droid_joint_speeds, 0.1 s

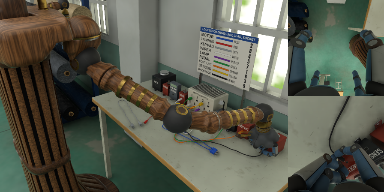R joints 75 68 -83 59 71 -64 -11, 712 -786 825, 34 -3 -94, 94 -9 34, 0, tips 0 33 125, 9 -2 163, -1 -29 69, -9 -1 163. L joints 107 95 -77 115 101 -100 142, 399 649 1162, 0 0 -100, 67 -74 0, 195, tips 0 110 179, 110 0 179, 0 -110 179, -110 0 179. Torso joints 341. Base. Camera -351 -1149 1640, 57 69 -45, 77 -64 -2

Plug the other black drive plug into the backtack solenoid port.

[-0.07, 0.00, 0.03, -0.09, -0.02, 0.05, 0.02, 1.00, 0.000, 0.000, 0.000, 0.000, 0.000, 0.000, 0.000, 0.000, 0.000, 0.000, 0.000, 0.000, 0.00, 0.00, 0.00, 0.00, 0.00, 0.00, 0.00, 0.00, 0.000, 0.000, 0.000, 0.000, 0.000, 0.000, 0.000, 0.000, 0.000, 0.000, 0.000, 0.000, 0.000, 0.000, 0.000, 0.00]
